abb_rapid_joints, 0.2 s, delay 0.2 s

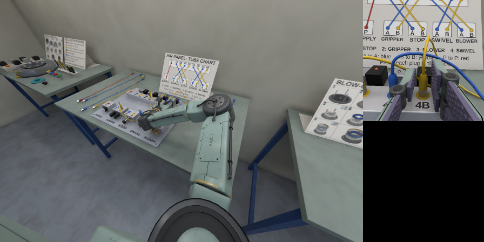R joints 5 100 -115 103 17 -100 -63, 837 280 902, 98 -18 -11, -17 -98 2, 21. Torso joints 621. Base. Camera 235 25 1354, 69 21 -69, 30 -95 0
MoveAbsJ [5.5,99.8,-115.0,102.8,16.7,-99.8,-63.1], vmax, fine, tool0;
g_MoveTo 21.4;
Set_torso [620.6];
Set_base [0.0,0.0,0.0];

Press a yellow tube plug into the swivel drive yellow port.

MoveAbsJ [6.2,100.7,-112.7,105.5,19.3,-101.1,-64.1], vmax, fine, tool0;
Set_base [0.1,0.0,0.0];
